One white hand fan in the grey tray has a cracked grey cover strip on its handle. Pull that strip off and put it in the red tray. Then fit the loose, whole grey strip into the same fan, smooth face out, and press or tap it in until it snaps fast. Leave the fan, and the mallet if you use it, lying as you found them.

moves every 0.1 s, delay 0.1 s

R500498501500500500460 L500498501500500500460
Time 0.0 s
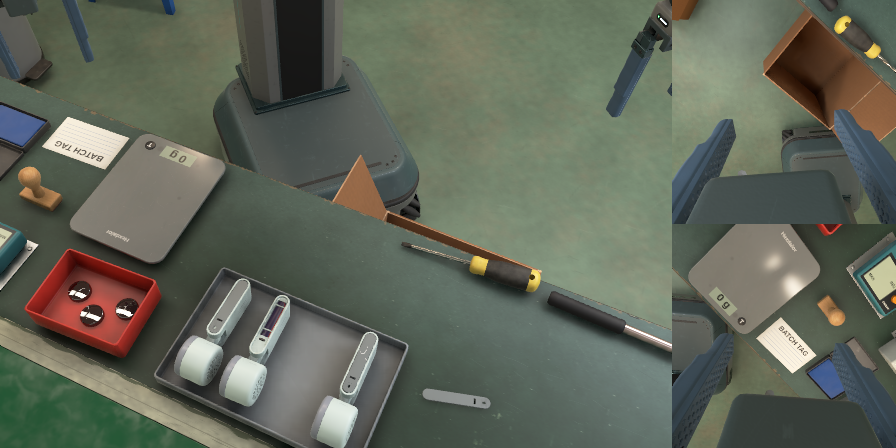C556 R409645413499600500406499466080e418583437 L596646397500600500406500466080e588583422

R505498498498497499460 L494498497499501500460
R513498493495493498460 L485498490497504499460
R523497486491487496460 L473498481496507498460
R531496479488482493460 L462498473494509498471
R536494475487479491500 L456497468493511498500
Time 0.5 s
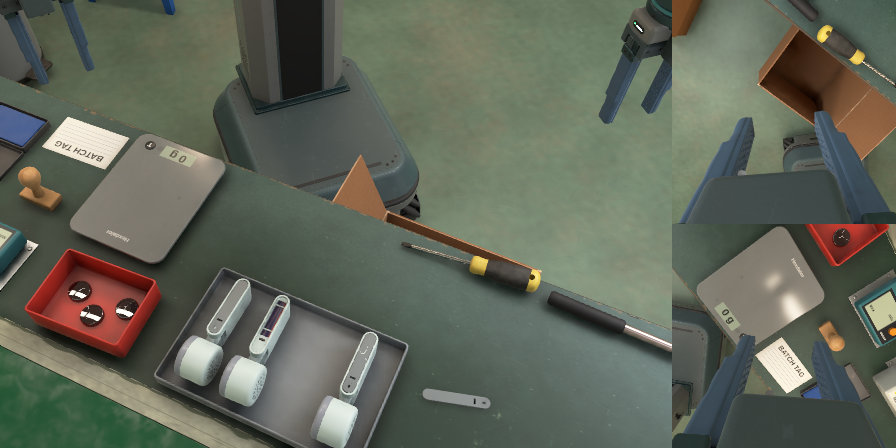C556 R417645408504600491412500453039e421583437 L587645391501600496404500473041e582583420

R538491475487478490500 L454497468492512498500
R539489475487478489500 L454496468492512499500
R538487475488478488500 L454495467492511499500
R538485475490478487500 L454495467492511500500
R538483475491478486500 L454495467492512500500
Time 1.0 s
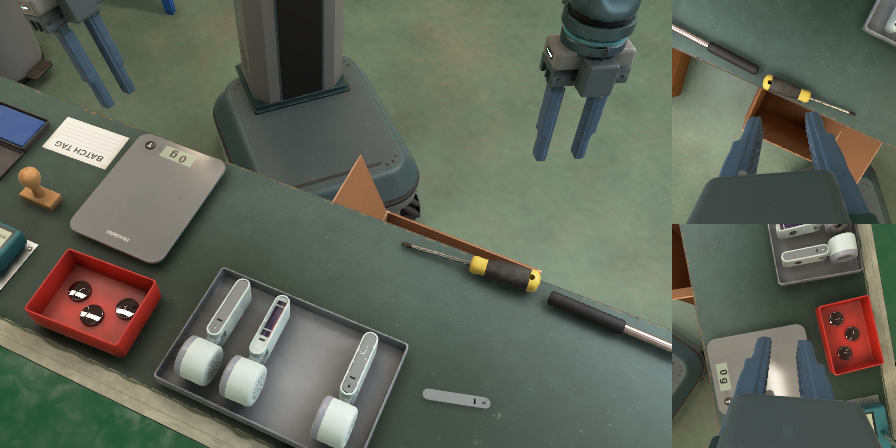C556 R437641393530592476438500421020e424583434 L562644373501598481400500494034e560583412

R538481475492478486500 L455494467492512500500
R538479475493477485500 L454493467491512500500
R538477475494477484500 L454493467491511501500
R538475475496478484500 L454492468492511501500
R538473476497478484500 L454492467492512502500
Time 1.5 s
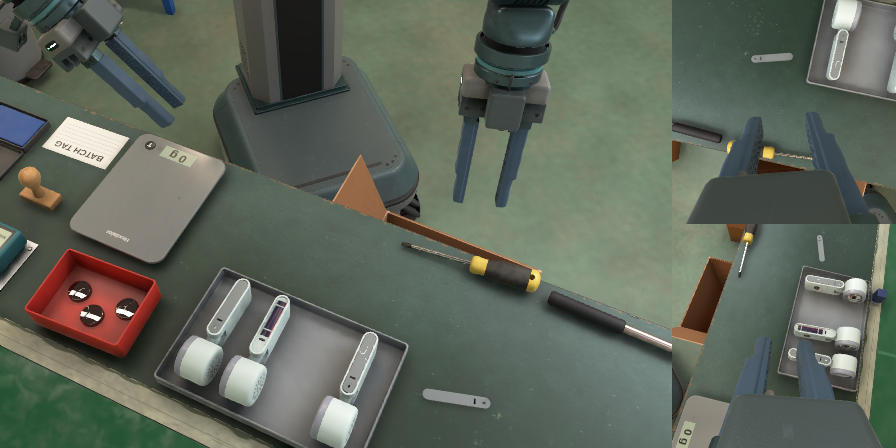C556 R457631378563576485476500403020e424583415 L536642355495594467401500516034e541583403

R538472475498478483500 L454491467492512502500
R538471475500478484500 L455491467492512502500
R538469476502478484500 L455490468492512503500
R532472480502481486500 L461491473493510503500
R523479486502487490500 L473492481495506502500
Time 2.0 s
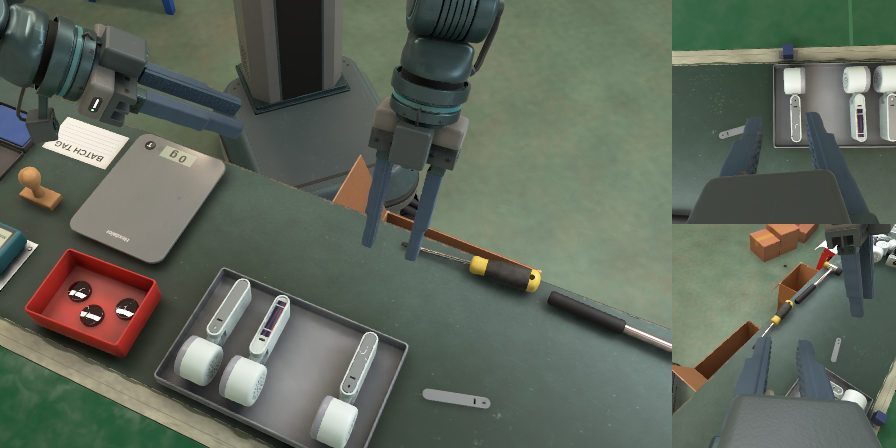C556 R477617363583554515518500402020e429583383 L510638337483588457407500537034e525583392

R513486494501493495500 L485494490497504501500
hold
R502496502
R501497501500500500500 L501497502
hold
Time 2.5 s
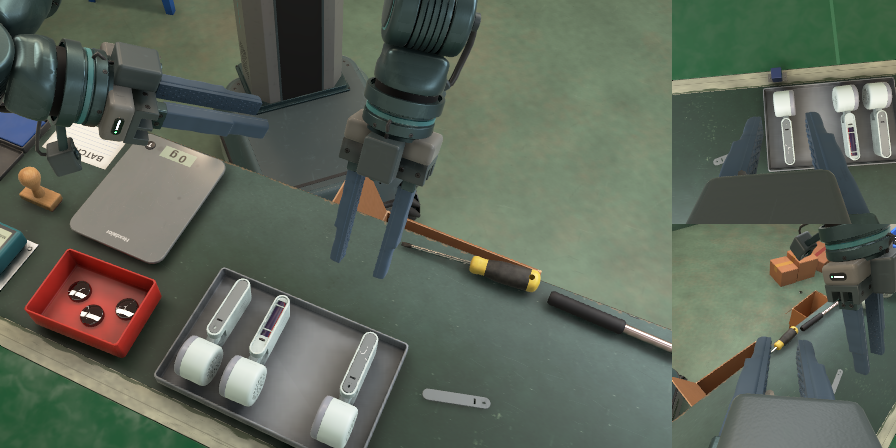C556 R482613360585548523527500404020e432583371 L504637333479587455409500542034e520583388

hold
R500498502
R500500502 L501500502
R500505502e500507500 L501505502e500507499
R501511501e500513499 L501510501e500513499
R501515501e500518499 L500515501e500518499
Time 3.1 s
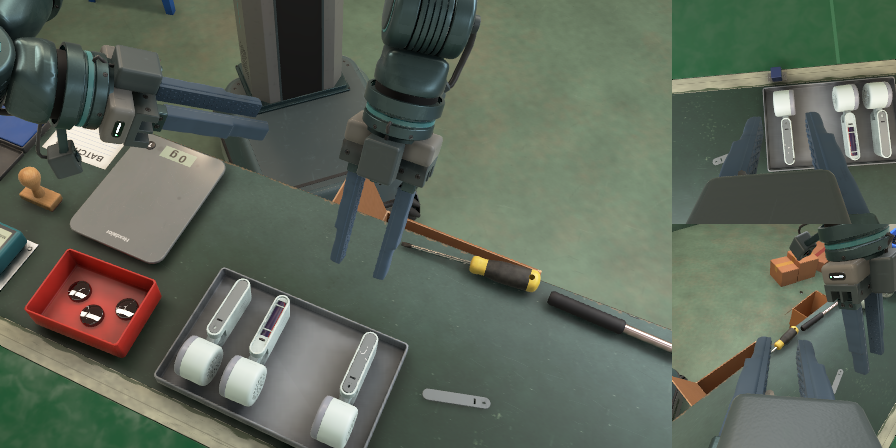C556 R481614360585548524527500404020e432584371 L504639334479587455409500542034e520584388

R501519501e501520499 L500519501e499520498
R501523502e501522500 L500523501e499522497
R501527502e502522500 L501527501e499522495
R501524501e501522500 L501525502e499522497
R500523501e500522499 L501524502e500522499
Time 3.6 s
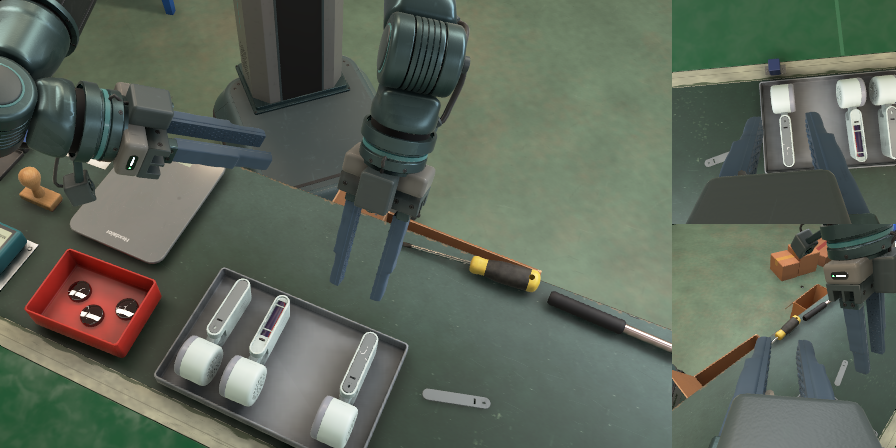C556 R482626360584549523527500404020e433595371 L504650333480587456409500542034e520595387

R500523502e500522500 L500524501e500522498
R500523502e501522500 L500524501e500522498
R501522501e501522499 L501524501e500522499
R501522501e500522499 L501524501e500522499
R501522501e500522499 L501523501e500522499
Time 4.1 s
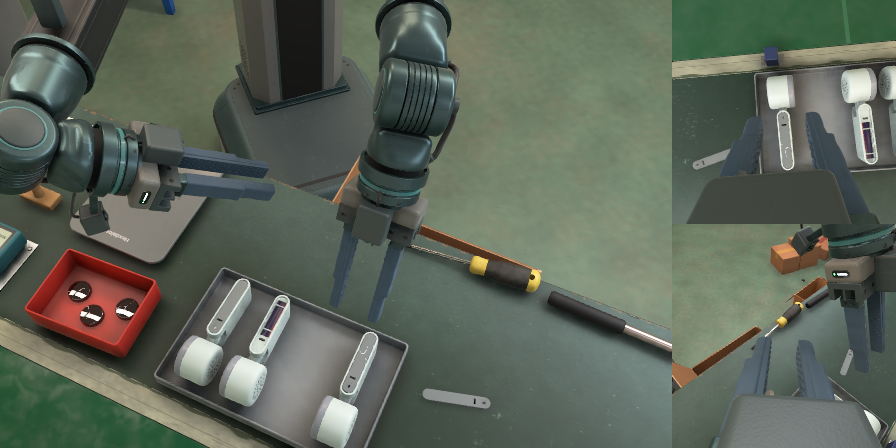C556 R481639360584549523527500404020e433608371 L504663334480588456409500542034e520608387

R500522501e500522500 L500523501e500522499
R500523502e501522500 L501525502e500522498
R500523502e501522500 L501524501e500522498
R501522501e500522500 L501523501e500522499
R501522501e500522499 L500523501e500522499
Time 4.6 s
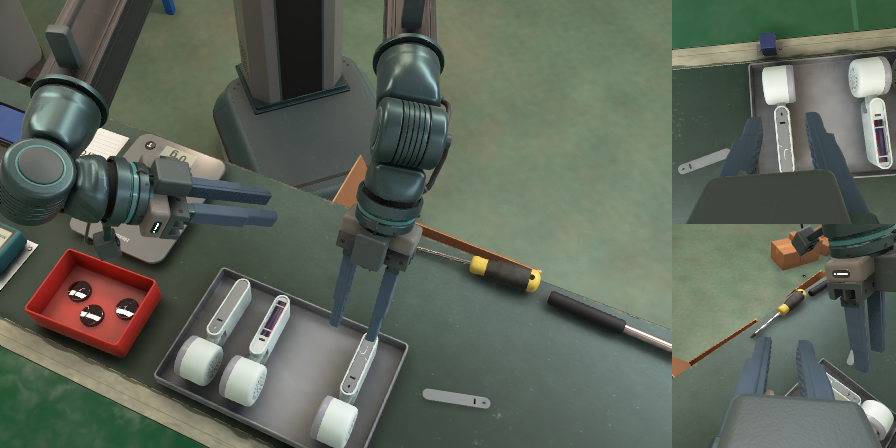C556 R481652360584549523527500404020e433620371 L505675334480588456409500542034e520620387

R501522501e500522500 L500523501e500522499
R501522501e500522500 L500523501e500522499
R500523501e500522500 L501524502e500522499
R500523502e500522500 L501524502e500522498
R500520502e500522500 L501522501e500522499
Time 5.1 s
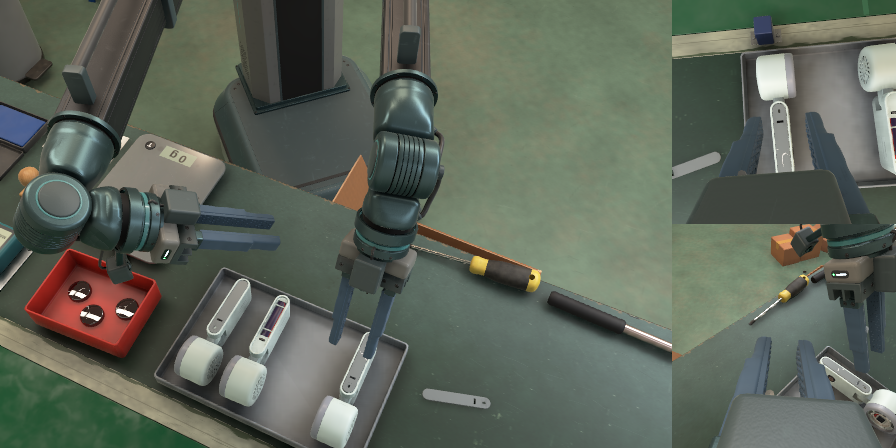C556 R481664360584549523527500404020e433633371 L504688334480587456409500542034e520633387

R501516501e499522499 L500518501e501522502
R501512501e499517499 L500513501e501517502
R500506501e500509499 L501506501e501509500
L501499501
hold
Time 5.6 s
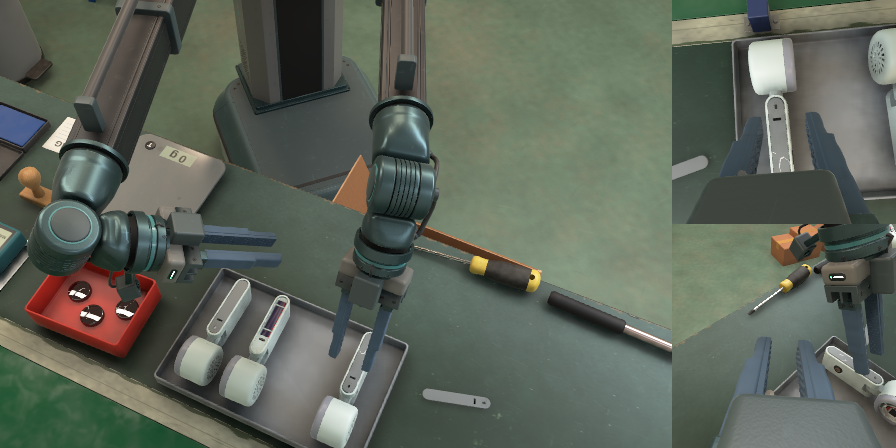C556 R481673360585548524527500404020e432642371 L504697333479587455409500542034e520642388

R501497501
hold
hold
L504497501500499500500
L507497501
L505497501500499500500
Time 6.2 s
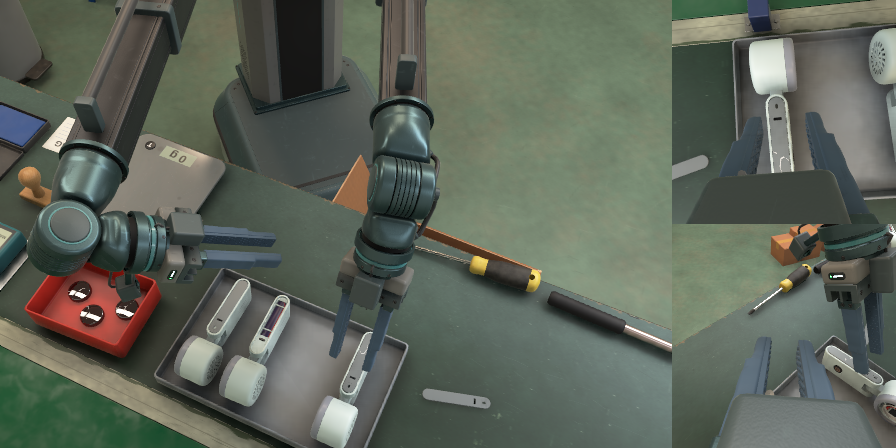C556 R481673360585548524527500404020e432642371 L505697334480587454409500541034e521642388

hold
hold
R500500502 L501500501
R501506502e500509500 L501506501e500509498
R501515501e501516500 L501515501e500516498
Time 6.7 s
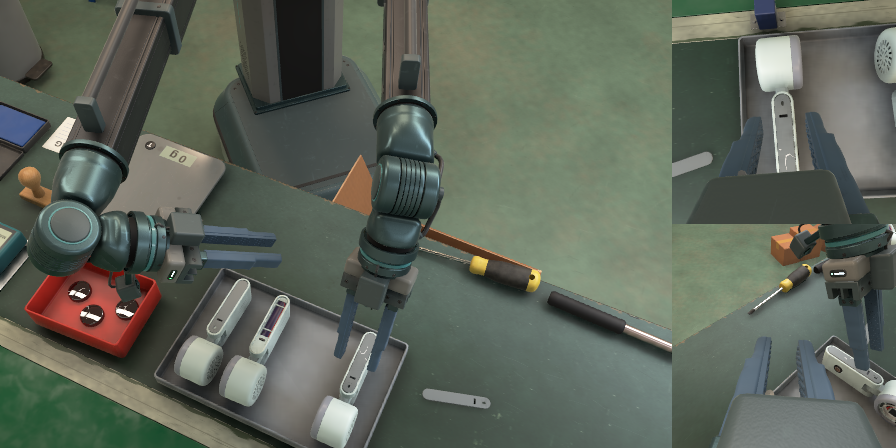C556 R481673360585548524527500404020e432643371 L506697333480587454408500540034e521643388

R501522501e501521499 L500522501e500521497
R500525501e501523500 L500525500e499523496
R500523501e501522500 L500523501e499522497
R501518501e499522499 L501519501e501522501
R501510501e499515499 L501511501e501515502
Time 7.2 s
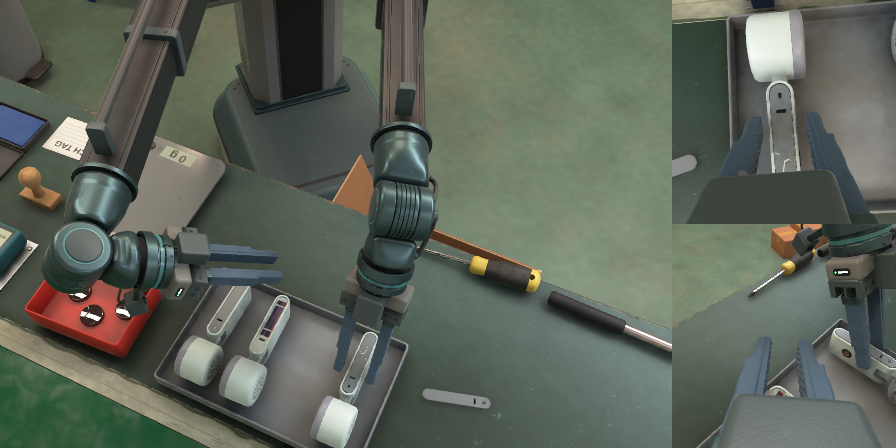C556 R481685360584549524527500404020e433654371 L506709333480587455408500540034e521654387

R500502501
hold
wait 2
L500498501500500500466
hold
hold
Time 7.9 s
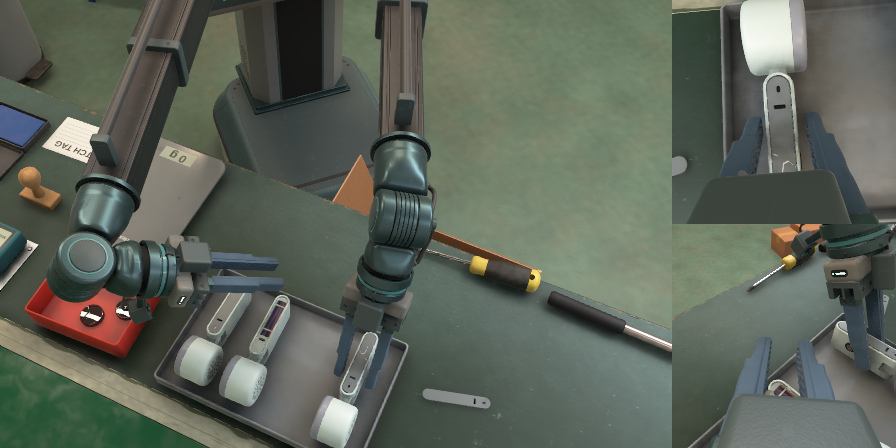C556 R481688360585548524527500404020e432657371 L506712333480587454409500540034e521657388

hold
hold
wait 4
L501497501
R501493501e500495500 L501493501e501495500
R501485501e500487500 L501485501e501487500
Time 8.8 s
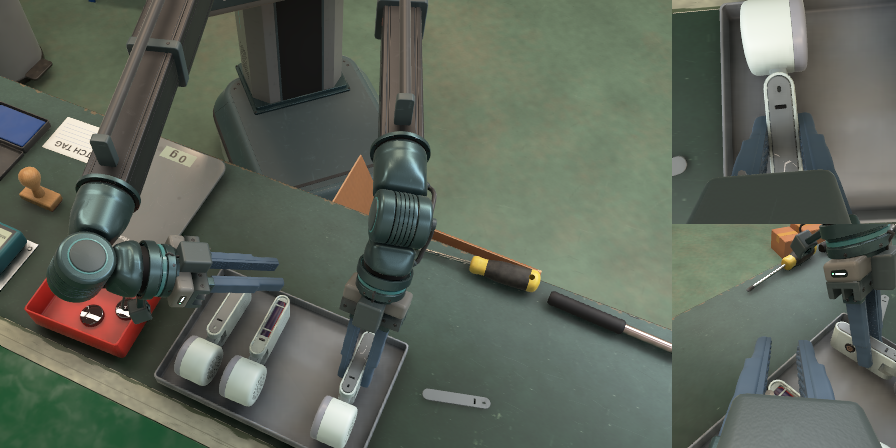C556 R481688360585548524527500404020e432657371 L506712333480587454409500540021e521657388

R500476502e499481500 L500476501e501481501
R500471502e499478499 L500470502e501478503
R500469501e498478499 L500467502e502478505
R501470501e499478499 L501469501e502478503
R501473501e500478499 L501472500e501478499
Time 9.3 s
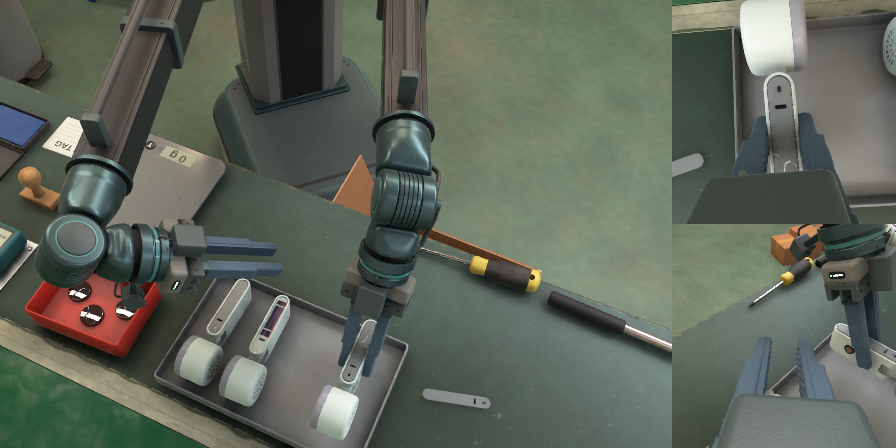C556 R481677360585546524527500404020e432648371 L506702334479586453409500540021e522648389

R501479501e502478500 L501477501e499478496
R501488501 L500486501e499487496
L500494501
R500499501
hold
